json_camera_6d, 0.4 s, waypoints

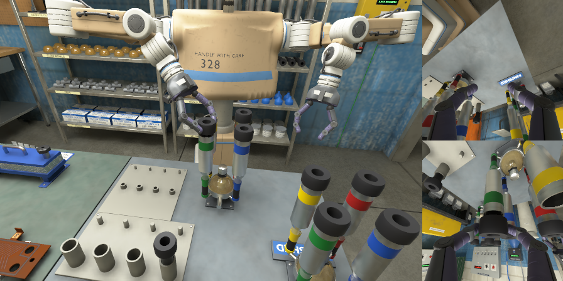R -15 -44 610, 54 84 4, 61 -42 67, 43, tips 0 -29 145, 0 31 146. L 316 -26 721, -24 93 27, 79 34 -51, 54, tips 0 36 146, 0 -35 147. Base. Camera 1357, 3 -84 -54
{"right": {"position": [-0.015, -0.044, 0.610], "rotation": [-0.583, 0.341, 0.737, 0.606, -0.421, 0.675], "gripper": 0.043, "thumb": [0.000, -0.029, 0.145], "index": [0.000, 0.031, 0.146]}, "left": {"position": [0.316, -0.026, 0.721], "rotation": [0.564, -0.091, 0.821, 0.791, 0.343, -0.506], "gripper": 0.054, "thumb": [0.000, 0.036, 0.146], "index": [0.000, -0.035, 0.147]}, "base": [0.000, 0.000, 0.000]}

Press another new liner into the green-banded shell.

{"right": {"position": [-0.016, -0.029, 0.620], "rotation": [-0.583, 0.343, 0.737, 0.606, -0.420, 0.675], "gripper": 0.028, "thumb": [0.000, 0.012, 0.124], "index": [0.000, -0.026, 0.111]}, "left": {"position": [0.316, -0.026, 0.722], "rotation": [0.564, -0.092, 0.821, 0.791, 0.345, -0.505], "gripper": 0.054, "thumb": [0.000, 0.036, 0.145], "index": [0.000, -0.036, 0.147]}, "base": [0.000, 0.000, 0.000]}
